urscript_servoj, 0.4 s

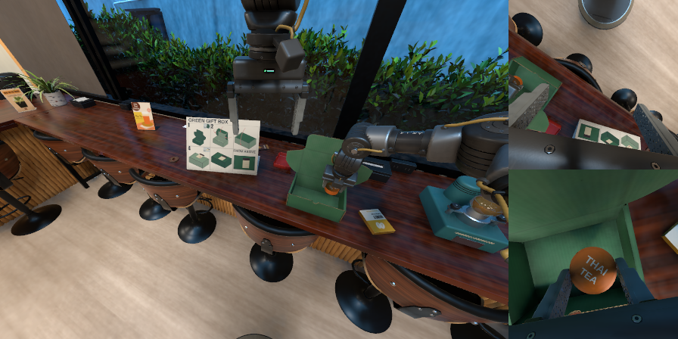R joints 102 34 -120 88 -63 -9 -11, 639 -334 134, 31 -14 -94, -42 -91 0, 57. L joints 158 -11 -136 84 -25 71 -159, 456 -23 496, 0 0 -100, 0 100 0, 110. Torso joints 919. Base. Head 0 40. Camera 135 0 654, 77 0 -64, 0 -100 0
servoj([1.7829, 0.5863, -2.0927, 1.5399, -1.1015, -0.1487, -0.1944]) # right
rq_move(124) # right
servoj([2.7614, -0.1855, -2.3686, 1.4685, -0.4401, 1.2459, -2.7795]) # left
rq_move(0) # left
set_torso([0.919])
set_base([0.000, 0.000, 0.0000])
set_head([-0.0001, 0.6992])

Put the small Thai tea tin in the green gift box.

servoj([1.6825, 0.5685, -2.1093, 1.4552, -1.0204, -0.1909, -0.2570]) # right
rq_move(131) # right
servoj([2.7608, -0.1858, -2.3693, 1.4675, -0.4399, 1.2463, -2.7800]) # left
set_base([0.000, 0.000, -0.0004])
